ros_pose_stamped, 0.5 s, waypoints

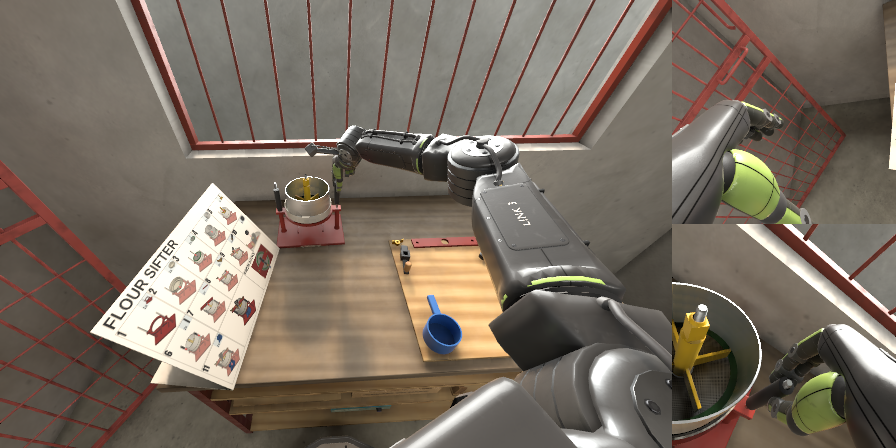R 706 -331 199, 6 4 -100, 94 -35 4, 9, tips 14 34 124, 24 59 126, 6 56 125, -10 43 56, -22 42 51. L 375 345 415, 1 0 -100, -98 -17 -1, 96, tips 15 12 123, 21 -106 124, 4 -106 125, -13 -107 122, -28 -104 102. Base. Head -25 42. Camera 99 -35 642, 67 -32 -67, -43 -90 0
right_pose: {position: {x: 0.7061, y: -0.3311, z: 0.1994}, orientation: {x: 0.820, y: 0.571, z: 0.036, w: 0.001}}
right_gripper: {position: 0.0088}
right_thumb: {thumb_x: 0.0138, thumb_y: 0.0340, thumb_z: 0.1241}
right_index: {index_x: 0.0235, index_y: 0.0593, index_z: 0.1257}
right_middle: {middle_x: 0.0061, middle_y: 0.0563, middle_z: 0.1249}
right_ring: {ring_x: -0.0098, ring_y: 0.0428, ring_z: 0.0558}
right_little: {little_x: -0.0220, little_y: 0.0416, little_z: 0.0511}
left_pose: {position: {x: 0.3753, y: 0.3448, z: 0.4150}, orientation: {x: -0.766, y: 0.642, z: -0.005, w: 0.003}}
left_gripper: {position: 0.0960}
left_thumb: {thumb_x: 0.0150, thumb_y: 0.0120, thumb_z: 0.1231}
left_index: {index_x: 0.0211, index_y: -0.1057, index_z: 0.1242}
left_middle: {middle_x: 0.0040, middle_y: -0.1062, middle_z: 0.1253}
left_ring: {ring_x: -0.0125, ring_y: -0.1069, ring_z: 0.1215}
left_little: {little_x: -0.0281, little_y: -0.1044, little_z: 0.1022}
base: {forward: 0.0000, left: 0.0000, turn_left: 0.000}
head: {pan: -0.443, tilt: 0.732}

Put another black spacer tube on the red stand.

right_pose: {position: {x: 0.7062, y: -0.3311, z: 0.1801}, orientation: {x: 0.821, y: 0.570, z: 0.036, w: 0.001}}
right_gripper: {position: 0.0000}
right_thumb: {thumb_x: 0.0148, thumb_y: 0.0362, thumb_z: 0.1230}
right_index: {index_x: 0.0235, index_y: 0.0574, index_z: 0.1248}
right_middle: {middle_x: 0.0061, middle_y: 0.0553, middle_z: 0.1245}
right_ring: {ring_x: -0.0098, ring_y: 0.0429, ring_z: 0.0555}
right_little: {little_x: -0.0217, little_y: 0.0416, little_z: 0.0511}
left_pose: {position: {x: 0.3752, y: 0.3449, z: 0.4151}, orientation: {x: -0.766, y: 0.642, z: -0.005, w: 0.002}}
base: {forward: 0.0000, left: 0.0001, turn_left: 0.000}
